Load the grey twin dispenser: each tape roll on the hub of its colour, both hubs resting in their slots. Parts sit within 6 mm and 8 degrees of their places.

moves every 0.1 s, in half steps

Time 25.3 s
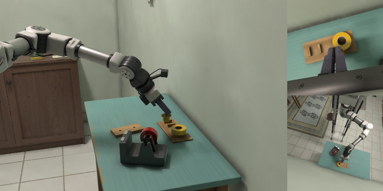C520 R521631548557581512519502402004e401561562

R551506477500520500500
R531506486
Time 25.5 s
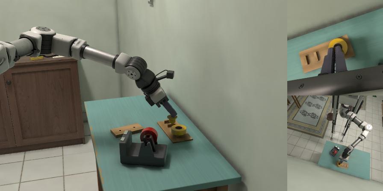C520 R526632545558581509513501401004e406561561

R512502495500504500500
hold
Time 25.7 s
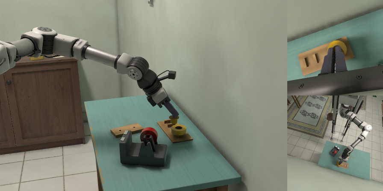C520 R526632545558581508512501401004e407562561

hold
hold
R512506501
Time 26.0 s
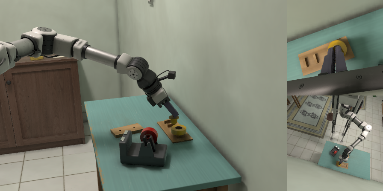C520 R526632545558581508512502401004e407562561

R522512503
R524520502
